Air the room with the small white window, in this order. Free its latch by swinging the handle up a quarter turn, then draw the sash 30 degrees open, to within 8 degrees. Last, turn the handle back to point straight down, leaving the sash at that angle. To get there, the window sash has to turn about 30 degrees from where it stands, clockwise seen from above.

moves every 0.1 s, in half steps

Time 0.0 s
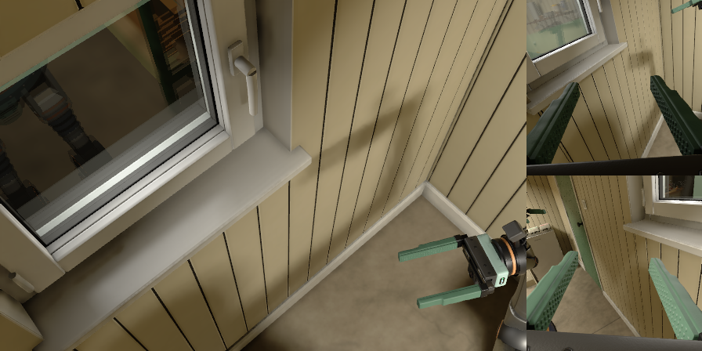C562 R550740326402506479482526595080e615804316 L449740222527506596595514472080e423807156

hold
R500496500 L500496500
R500484500e500484500 L500484500e500484500
R500468500e500468500 L500468500e501468502
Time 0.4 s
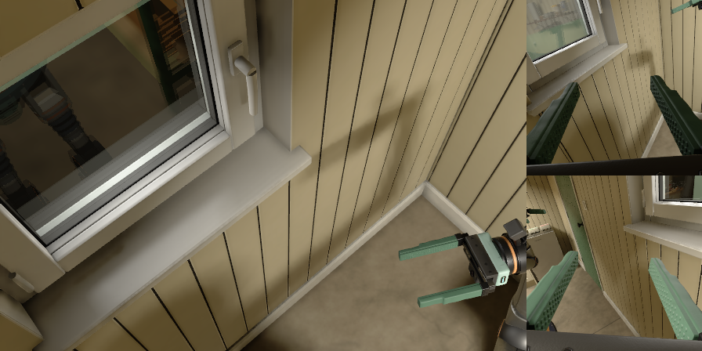C562 R550737326402506479482526595080e615802316 L449737222527506596595514472080e423805156

R500454500e500454500 L500454500e500454500
R500448500e503448501 L500448500e500448496
R500448500e504448500 L500448500e499446494
R500454500e502454499 L500454500e499454498
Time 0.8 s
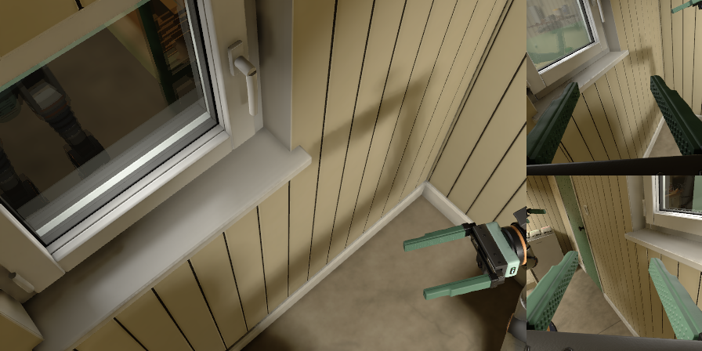C562 R550726326402507479482526595080e616791316 L449726222527507596595514472080e423794155

R500456500e500458500 L500458500e500458500
R500458500e498458501 L500458500e501458502
R500460500e498460501 L500458500e499460503
R500462500e498462501 L500462500e499462503
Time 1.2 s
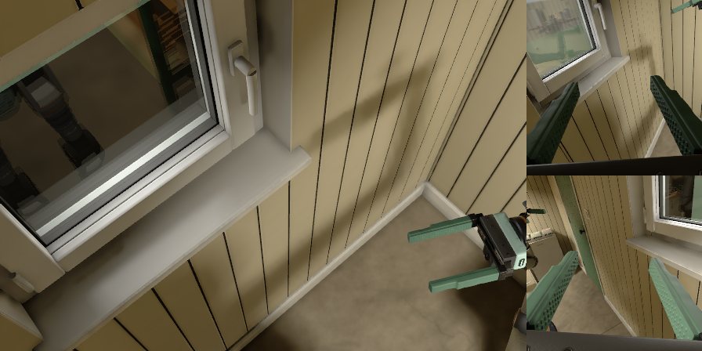C562 R550717326402506479482526595080e616782317 L449717222527506596595514472080e423784155

R500472500e497472499 L500472500e502474505
R500484500e495486498 L500486500e503486507
hold
hold
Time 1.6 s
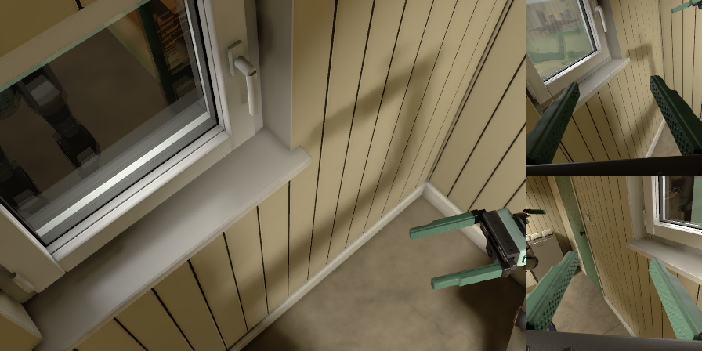C562 R550714326402506479482526595080e615778316 L449715222527506596595514472080e423781157

L500498500
hold
R500500500500500500472
R489498514502506499500
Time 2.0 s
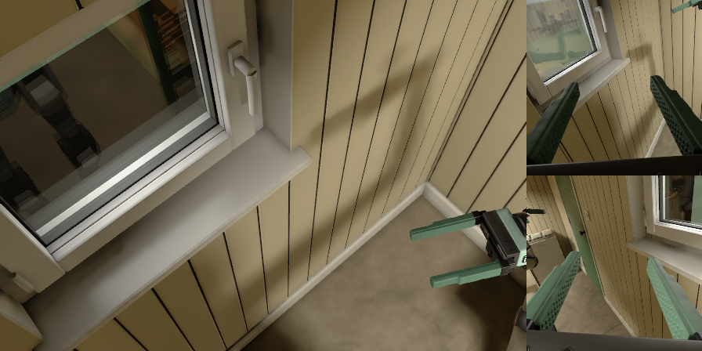C562 R549714327402507480482526595071e615778316 L449714222527506596595514472080e423781156

R475496528504512498500
R455492551506520499500
R437492574508530499500
R427490587510536498500
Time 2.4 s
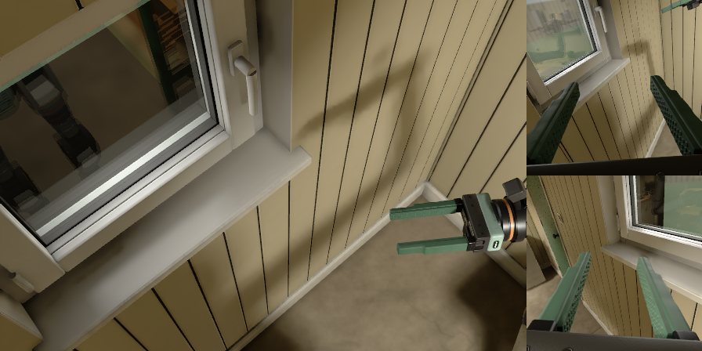C562 R538713339400509498500521598052e617773316 L449714222527506596595514473080e423781156

R424488591511538500500
R429488586511536500500e500456509
R431490586511536500500e471470524
R431488586511536500500e447484534
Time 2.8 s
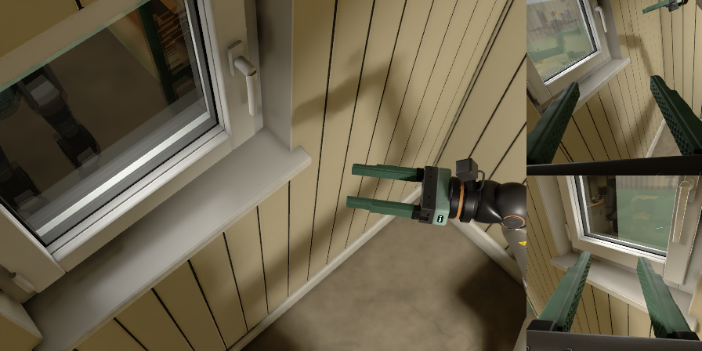C562 R523711358403509524525513596052e616764319 L449714222527506596595514473080e423781156

R428488589511538500500
R428486589512538497500
R427486587512538497500
R430486584511536500500
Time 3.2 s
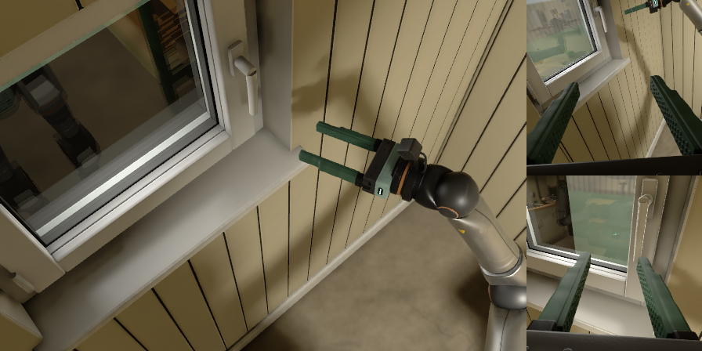C562 R508708377414508550551505586052e600761327 L449714222527506596595514473080e423781156

R433486580511536500500
R449490562509528500500
R464492542506520499500
R482494523504512500500
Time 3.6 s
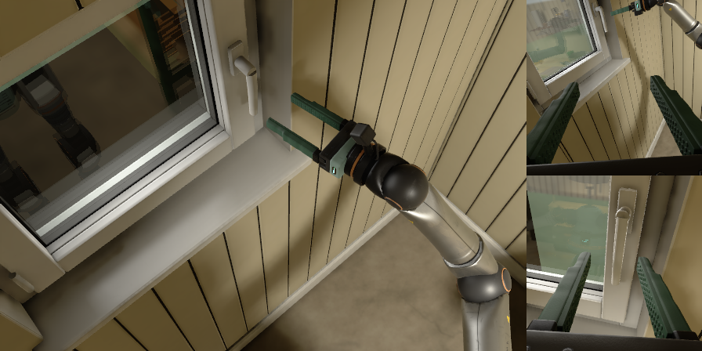C562 R498706389424506565565500576052e586758330 L449714222527506596595514473080e423781156

hold
hold
hold
R491508509496500495486
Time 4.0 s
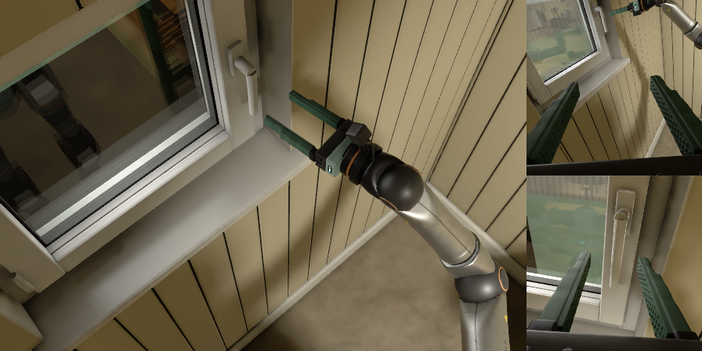C562 R498706390425505566566500575052e585758330 L449714222527506596595514473080e423781156

R479518521491500491500
R465528533487500486500
R458536543484500483500
R456538544482500480500
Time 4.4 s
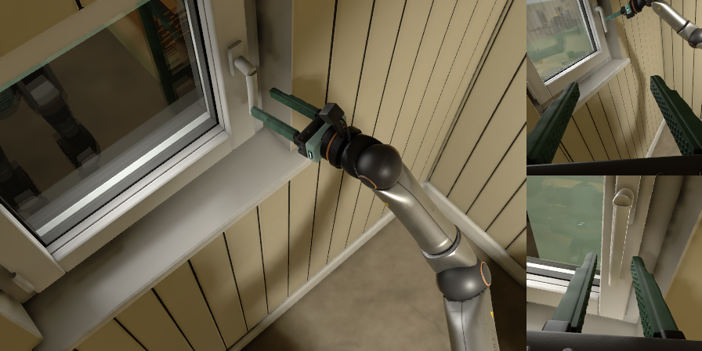C562 R490713398426521564566500575038e576753331 L449714222527506596595514473080e423781156

R459534540483500481500
R464530536486500484500
R471526528490500487500
R482516519493502490500
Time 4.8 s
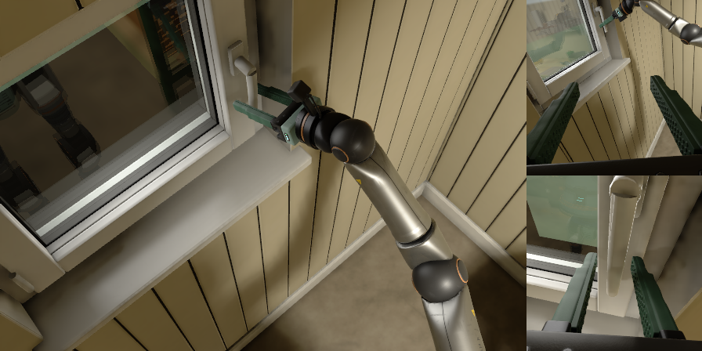C562 R483719405429535561566500575038e564745329 L449714222527506596595514473080e423781156

R490508511495502494500
R496504506
hold
hold
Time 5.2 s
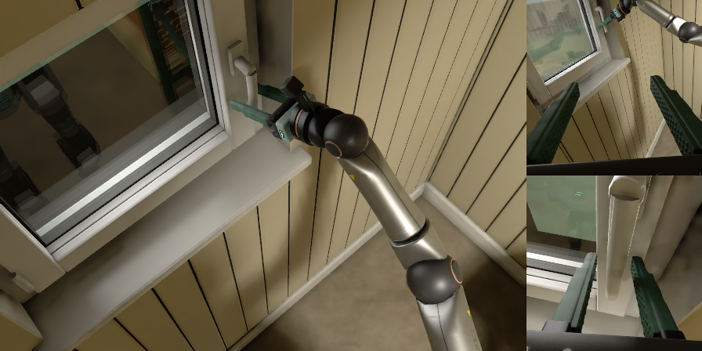C562 R482720406430537561566500575038e561742328 L449714222527506596595514473080e423781156

R500500500500500500462
R500500500
hold
hold
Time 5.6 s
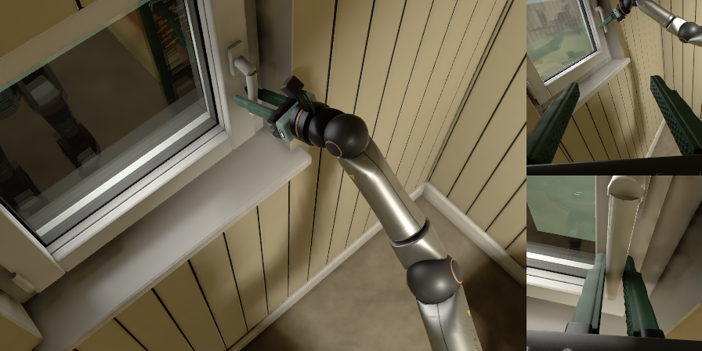C562 R482720406430538561566500575017e561742328 L449714222527506596595514472080e423781156

hold
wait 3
R490498491490500511500
R481496482480500524500
R471494474473498532500
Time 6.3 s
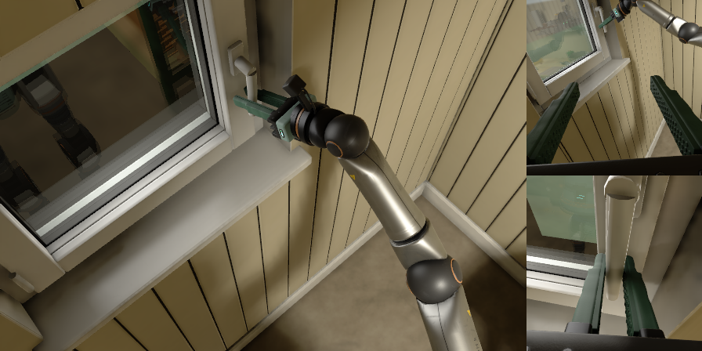C562 R481719405429536560566508574017e561743328 L449714222527506596595514472080e423781156

R465490470470498535500
R462486469468498536500
R465482470470498535500
R465480472470498535500
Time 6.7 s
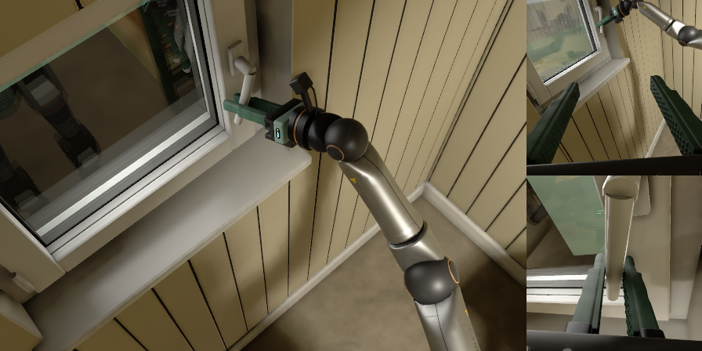C562 R477718401421530554561537570017e560746328 L449714222527507596595514472080e423781156

R467476471472498535500
R468472473472498535500
R470470472470496535500
R471466474470496535500
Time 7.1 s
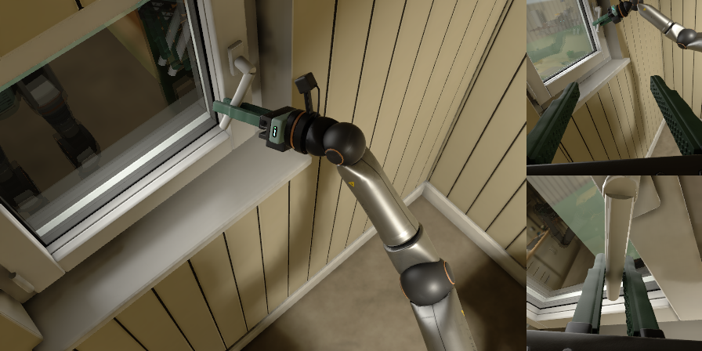C562 R472715398415521549550562560017e559749328 L449714222527507596595514472080e423781156

R473464475470498535500
R474460477470498535500
R477458478470498535500
R478456481472498535500
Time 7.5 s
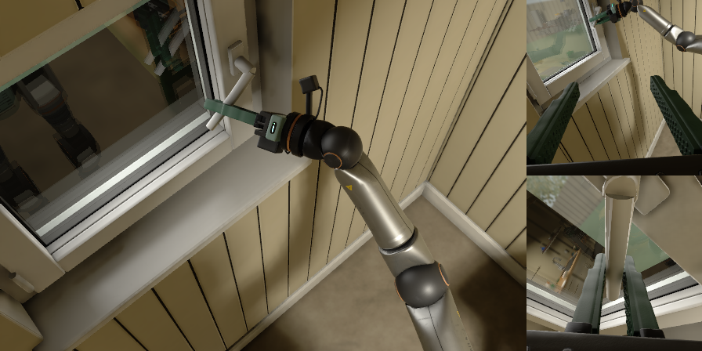C562 R469710395412511546534582545017e557751328 L449714222527506596595514472080e423781156

R481456482472498535500
R485454485472498536500
R487452486472498536500
R489452490472498536500
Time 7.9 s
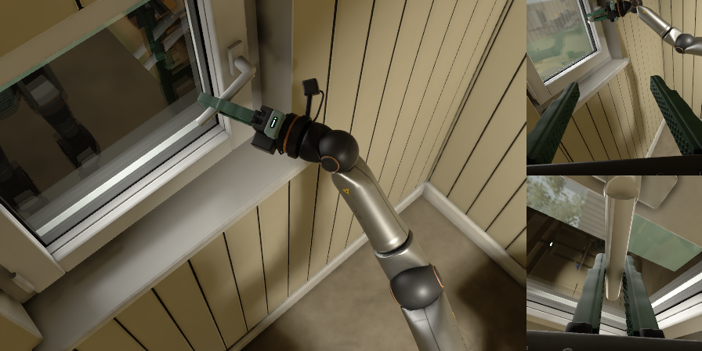C562 R467704393411500545514595528017e555753328 L449714222527506596595514473080e423781156

R491450491472498536500e476506491
R495452494476498535500e477504493
R498456495479500531500
R502466490486502522500
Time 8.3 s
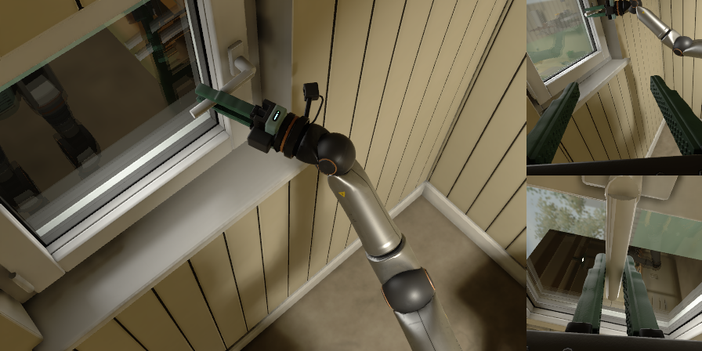C562 R466698392412489546494599511017e552755327 L449714222527506596595514472080e423781156

R510476483494504511500
R521480464499510507500
R532482449501514506500
R539484430502518505500
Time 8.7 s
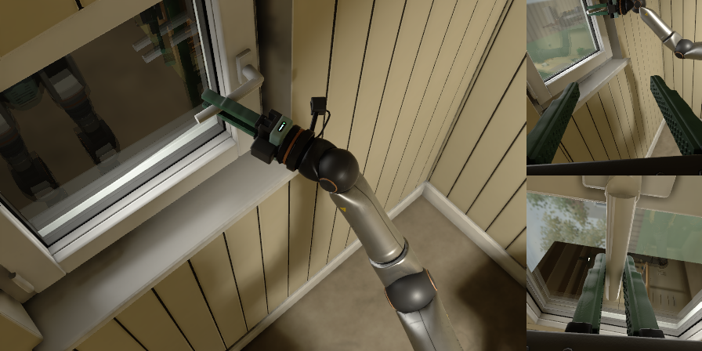C562 R470697387416488552492599509017e555760328 L449714222527507596595514472080e423781156

R544486417502524504500
R544488403502526504500
R542488398502526504500
R534488399501526502500e498492501
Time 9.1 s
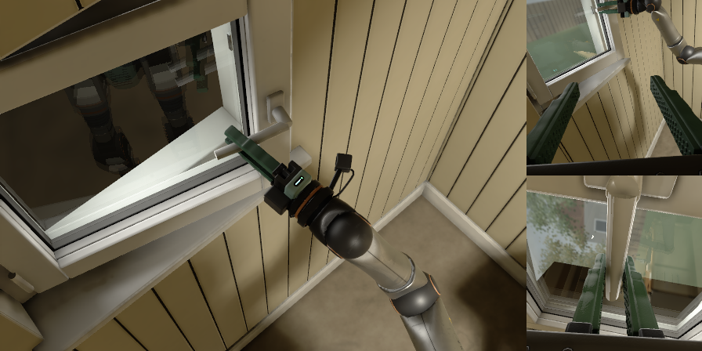C562 R480697369428487568494599512017e557767328 L449714222527507596595514472080e423781156

R527488403501524502500e533446514
R520490408503520501500e558408516
R515492412503520501500e543398507
R508494431500516500500e519416498
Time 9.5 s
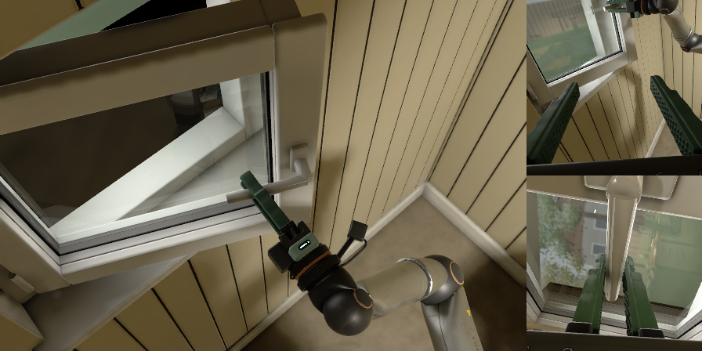C562 R486697350443487581497599514017e565752330 L449714222527507596595514472080e423781156

R502494455500508500500e502450495
R499502478501502493500e503474497
R498512490503500483500e509488500
R498524496507498471500
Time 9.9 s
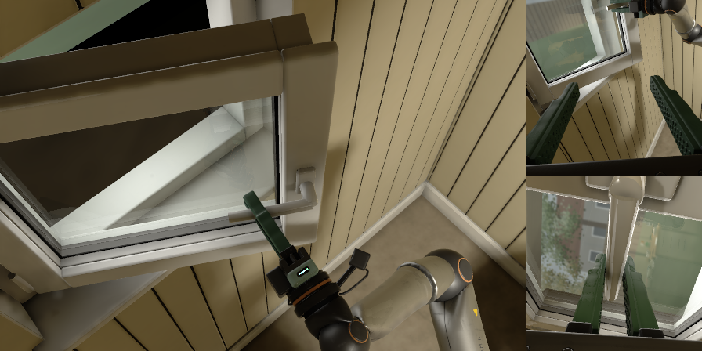C562 R487697344446488583500599514017e566744329 L449714222527506596595514472080e423781156

R500538500508498459500
R503542503508500455500
R506544504507500453500
R511542504507500453500
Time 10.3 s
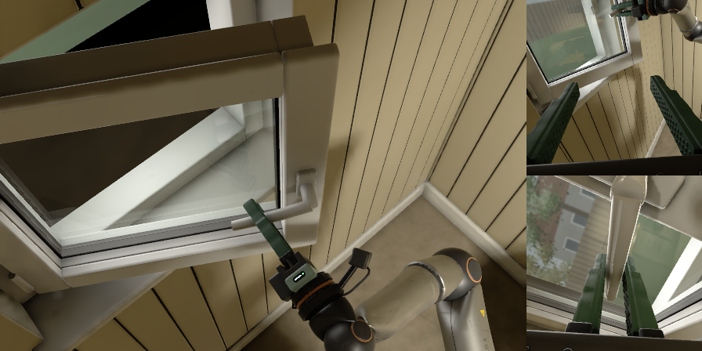C562 R487703344444498583527594520017e569743329 L449714222527506596595514473080e423781157

R514542507508500455500
R518540507506500456500
R521540508506500456500
R524538509506500456500
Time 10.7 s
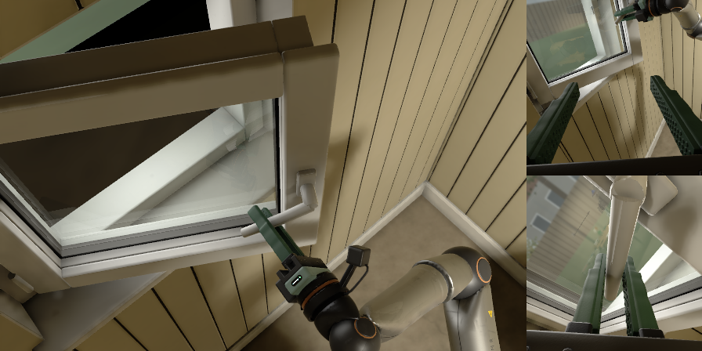C562 R490709344445509583552582525017e573741329 L448714222527506596595514472080e423781156

R528536509506500456500
R531534510506500456500
R533532509505500458500
R535528510505502458500e522482495
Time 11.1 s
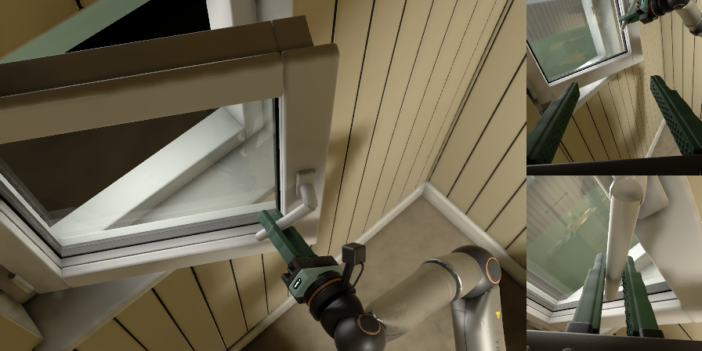C562 R494714345449520584573562529017e576738329 L448714222527506596595514473080e423781156

R540526511505502458500
R542524512507502457500
R542520512507502457500e527476492
R545518513505502458500e528472490
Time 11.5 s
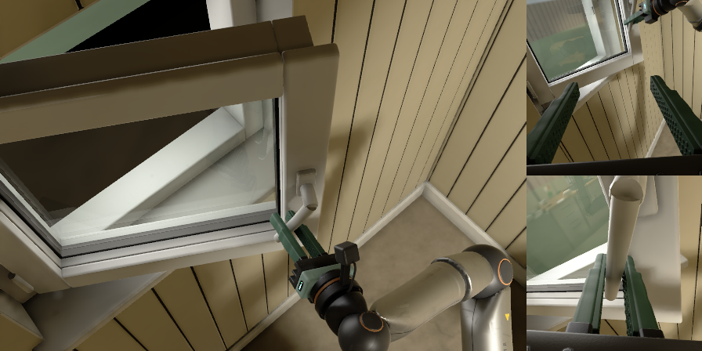C562 R499717346457529585587537532017e580734327 L448714222527506596595514472080e423781156

R547514512505502458500e530474489
R550510513505502458500e531472486
R548508514506502460500e526470484
R544504511505504467500e522474486
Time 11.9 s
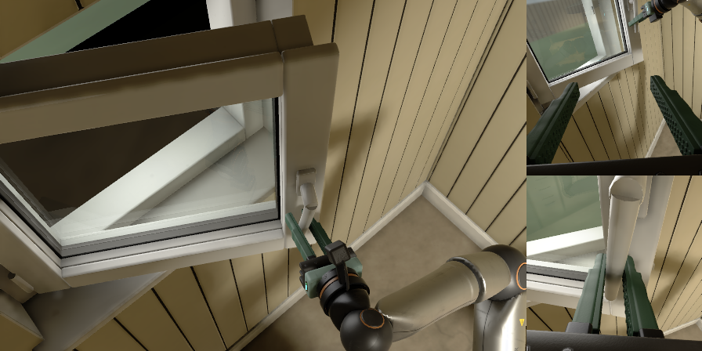C562 R505719347466536587594508534017e584727324 L448714222527506596595514473080e423781156

R537502510505504476500e517482490
R530500508502504486500e513490494
R525500506
hold
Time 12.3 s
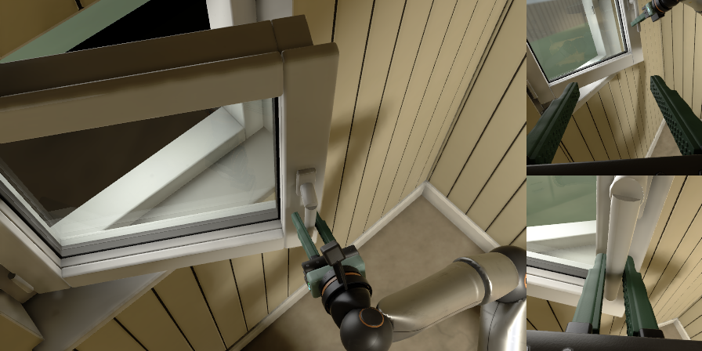C562 R507720348469537588594499534017e586725323 L448714222527506596595514473080e423781156

hold
R512500503500504496513
R504500500500504496527e492484493
R499500498
hold
